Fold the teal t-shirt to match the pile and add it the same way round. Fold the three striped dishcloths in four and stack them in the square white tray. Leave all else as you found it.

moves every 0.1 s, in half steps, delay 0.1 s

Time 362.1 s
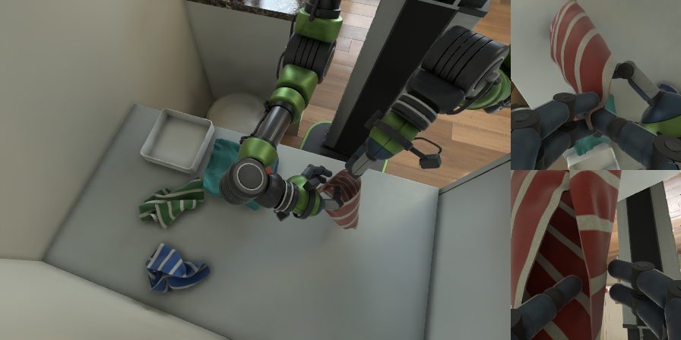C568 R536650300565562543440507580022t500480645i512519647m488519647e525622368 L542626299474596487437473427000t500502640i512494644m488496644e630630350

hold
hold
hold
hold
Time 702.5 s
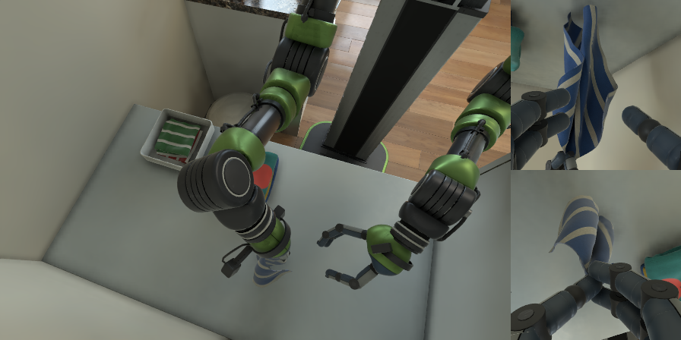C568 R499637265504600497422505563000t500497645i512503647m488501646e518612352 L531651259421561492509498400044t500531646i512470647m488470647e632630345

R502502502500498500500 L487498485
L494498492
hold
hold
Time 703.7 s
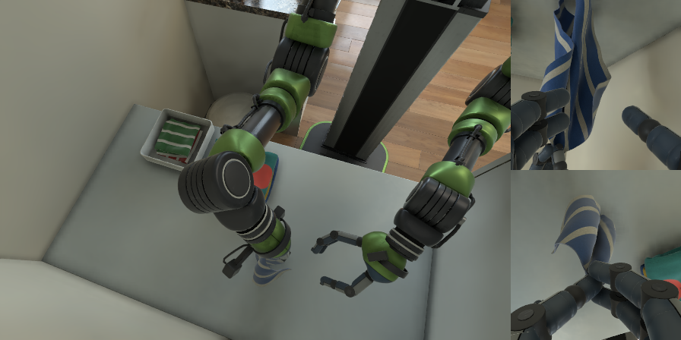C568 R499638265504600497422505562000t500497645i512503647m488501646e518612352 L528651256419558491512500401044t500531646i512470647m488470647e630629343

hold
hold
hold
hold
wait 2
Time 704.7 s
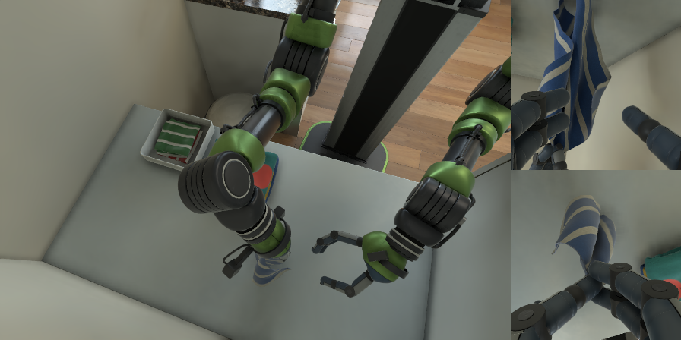C568 R499638265504600497422505562000t500497645i512503647m488501646e518612352 L528651256419558491512500401044t500531646i512470647m488470647e630629343

hold
hold
hold
hold
hold
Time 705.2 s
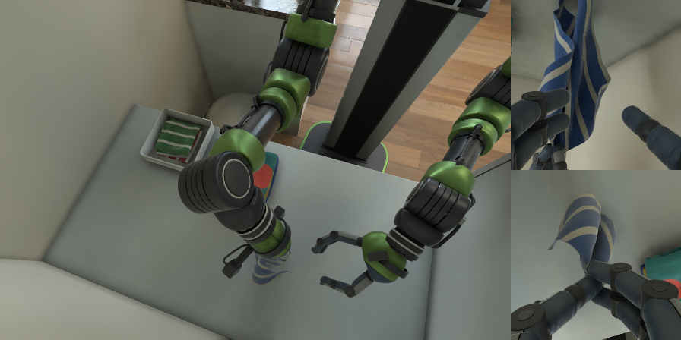C568 R499638265504600497422505562000t500497645i512503647m488501646e518612352 L528651256419558491512500401044t500531646i512470647m488470647e630629343

hold
hold
hold
hold
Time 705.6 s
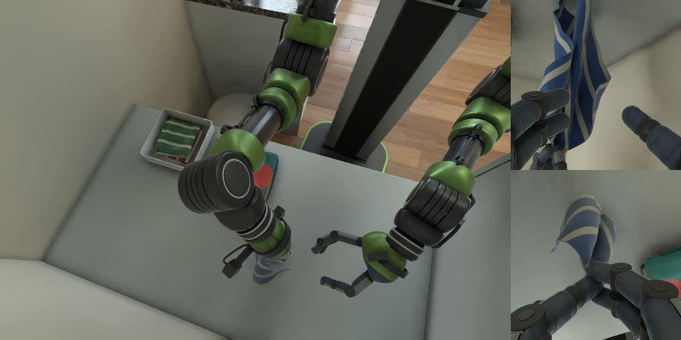C568 R499638265504600497422505562000t500497645i512503647m488501646e518612352 L528651256419558491512500401044t500531646i512470647m488470647e630629343

hold
hold
hold
hold
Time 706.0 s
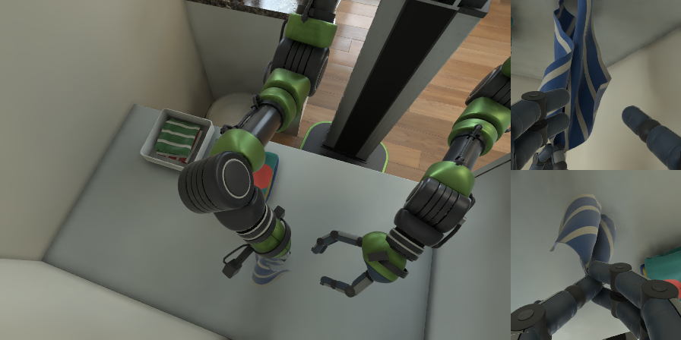C568 R499638265504600497422505562000t500497645i512503647m488501646e518612352 L528651256419558491512500401044t500531646i512470647m488470647e630629343

hold
hold
hold
hold
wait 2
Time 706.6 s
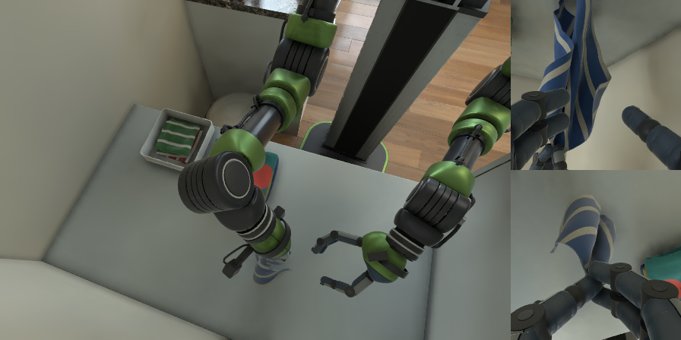C568 R499638265504600497422505562000t500497645i512503647m488501646e518612352 L528651256419558491512500401044t500531646i512470647m488470647e630629343

hold
hold
hold
hold
hold
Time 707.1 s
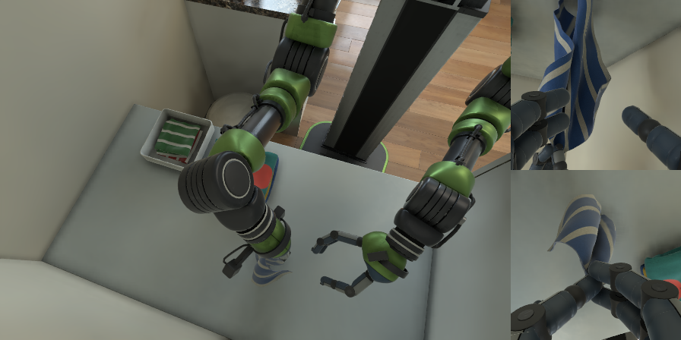C568 R499638265504600497422505562000t500497645i512503647m488501646e518612352 L528651256419558491512500401044t500531646i512470647m488470647e630629343

hold
hold
hold
hold
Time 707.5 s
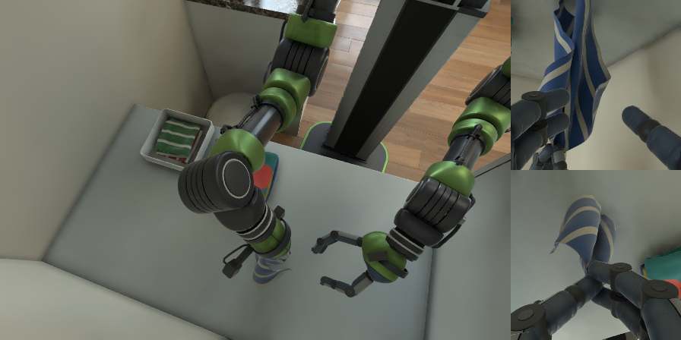C568 R499638265504600497422505562000t500497645i512503647m488501646e518612352 L528651256419558491512500401044t500531646i512470647m488470647e630629343

hold
hold
hold
hold
hold
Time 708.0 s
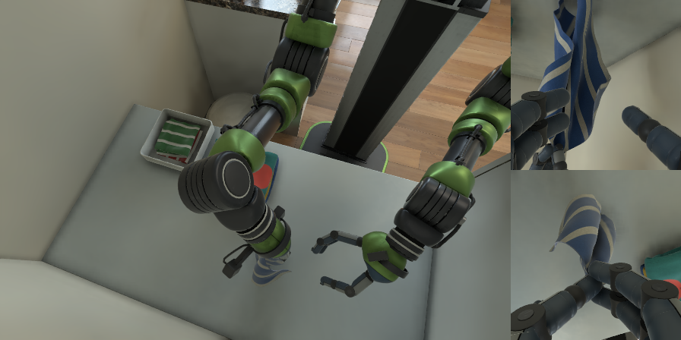C568 R499638265504600497422505562000t500497645i512503647m488501646e518612352 L528651256419558491512500401044t500531646i512470647m488470647e630629343

hold
hold
hold
hold
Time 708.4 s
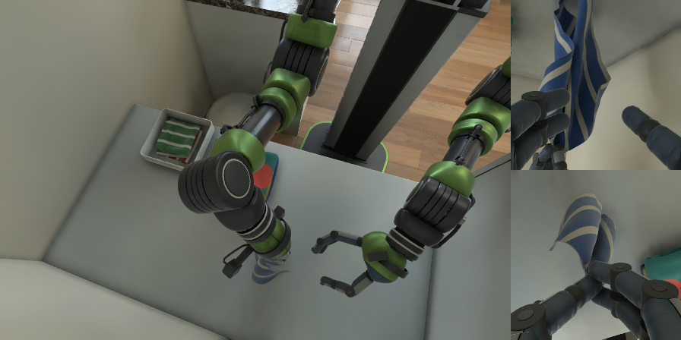C568 R499638265504600497422505562000t500497645i512503647m488501646e518612352 L528651256419558491512500401044t500531646i512470647m488470647e630629343

hold
hold
hold
hold
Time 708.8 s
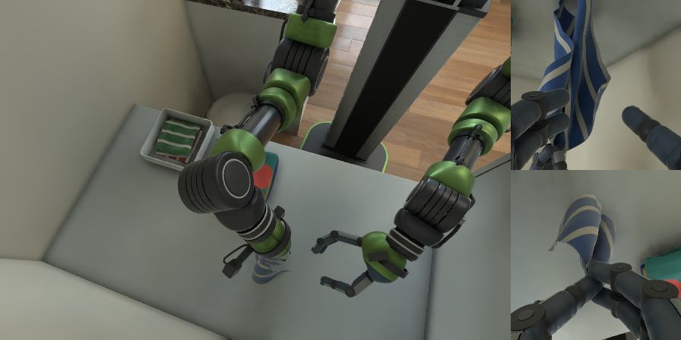C568 R499638265504600497422505562000t500497645i512503647m488501646e518612352 L528651256419558491512500401044t500531646i512470647m488470647e630629343

hold
hold
hold
hold
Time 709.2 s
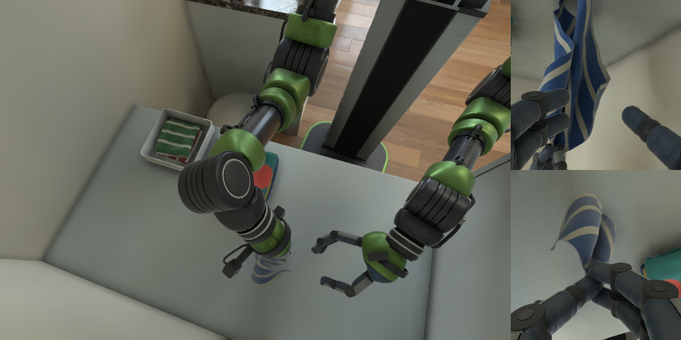C568 R499638265504600497422505562000t500497645i512503647m488501646e518612352 L528651256419558491512500401044t500531646i512470647m488470647e630629343

hold
hold
hold
hold
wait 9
